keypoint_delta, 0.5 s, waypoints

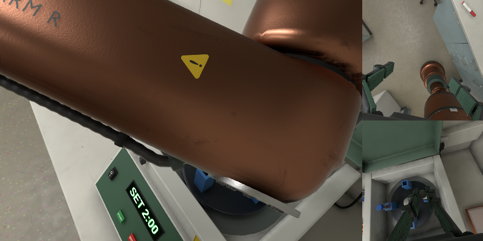R 198 283 209, 43 85 30, 58 0 -81, 19. L -819 174 371, 0 100 0, 98 0 -18, 138. Camera 608, 5 75 66, 100 -6 0

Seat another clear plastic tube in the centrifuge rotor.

R500527499505500494496500506 L500500500
